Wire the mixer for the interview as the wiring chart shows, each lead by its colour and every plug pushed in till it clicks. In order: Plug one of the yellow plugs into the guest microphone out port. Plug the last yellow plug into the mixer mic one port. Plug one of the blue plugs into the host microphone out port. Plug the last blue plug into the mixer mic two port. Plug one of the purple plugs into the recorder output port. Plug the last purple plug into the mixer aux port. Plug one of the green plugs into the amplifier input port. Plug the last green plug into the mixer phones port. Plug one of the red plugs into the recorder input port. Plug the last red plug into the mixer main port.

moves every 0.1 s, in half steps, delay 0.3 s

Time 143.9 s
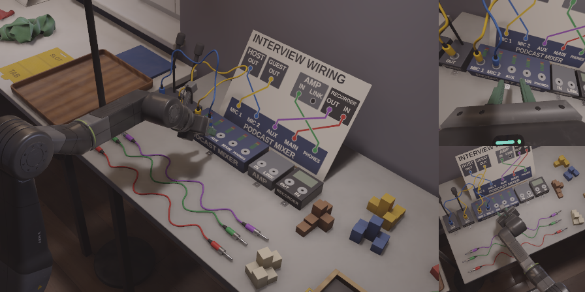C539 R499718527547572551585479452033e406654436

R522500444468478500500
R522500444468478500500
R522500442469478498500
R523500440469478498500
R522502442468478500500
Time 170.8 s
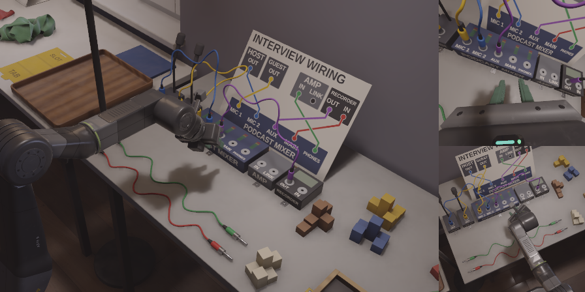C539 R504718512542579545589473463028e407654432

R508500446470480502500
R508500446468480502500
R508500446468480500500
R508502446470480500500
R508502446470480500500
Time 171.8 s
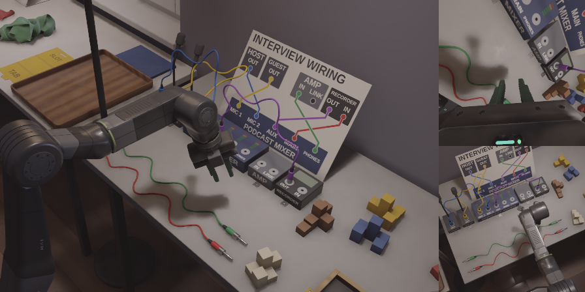C539 R509719482530595507593469520028e412655432

R510504442468480500500
R510506442470478500500
R510506446470478500500
R509510448468480500500
R509514450468480500500
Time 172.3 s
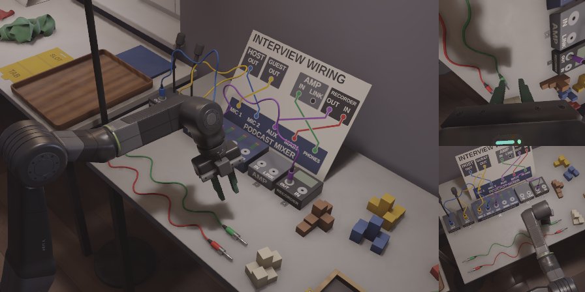C539 R512720467530594485587480546028e414655432

R507520460473482499500
R505522474479484499500
R501522485485488501500
R500518494489494501500
hold
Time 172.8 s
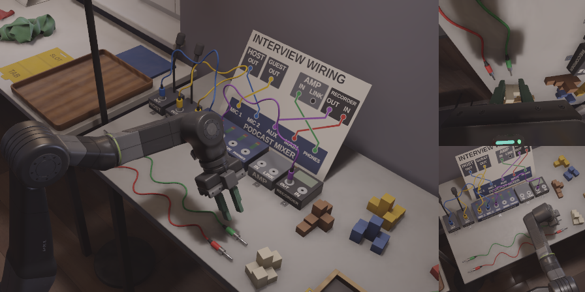C539 R515724454534588466576495565028e415656432

hold
R498498499
hold
R498502499
R498510499
R499522502
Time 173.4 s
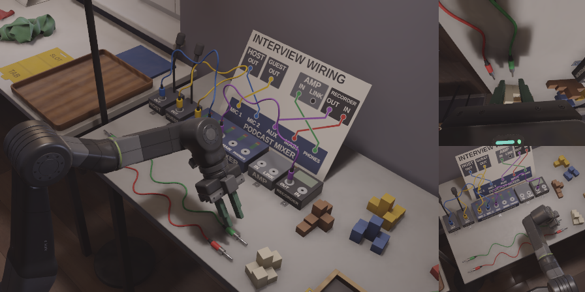C539 R515727453535586462573500568028e416656433

R499536502
R499544502
R498538499
R498528499
R498518499
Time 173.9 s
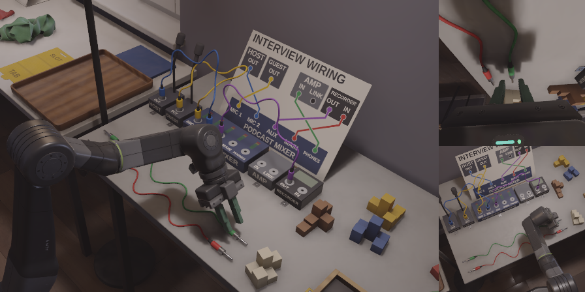C539 R515734454535586462573500568028e417656434

R500510500
hold
R498500499
R498498499501500498472
hold
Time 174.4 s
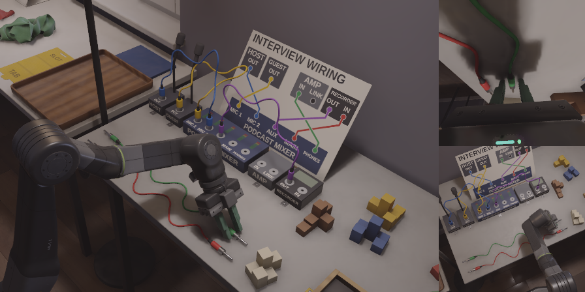C539 R515740454535586462573500568028e419657436

hold
R498500499
hold
hold
hold
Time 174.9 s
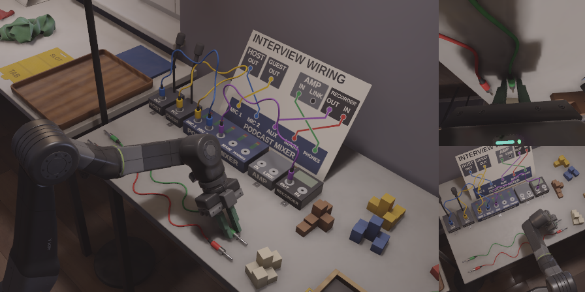C539 R515740454536585462573499568014e419657436

hold
R498486499
R500472500502502501500
R502456505511508499500
R504446512519514500500
R505446521525518500500
R509454529530520500500
R509462535530520498500
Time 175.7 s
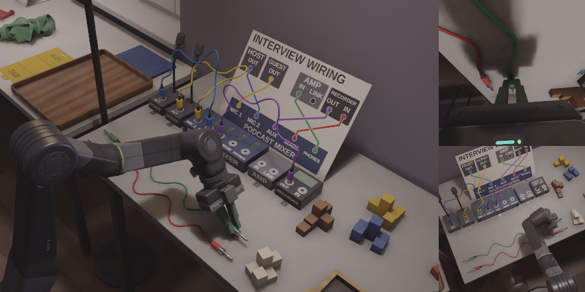C539 R515735454535587464575497566014e417657434

R510470537530522498500
R511476542530522500500
R513480543532520500500
R511482542532520500500
R511486542530520500500
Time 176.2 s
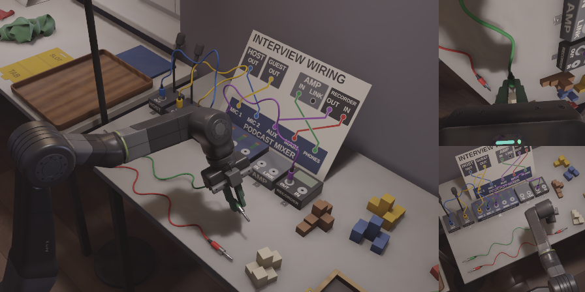C539 R518723463531594483586481548014e418656433

R511488542530520498500
R512488540530522498500
R510486537530522500500
R510488537530520500500
R510488537532520498500
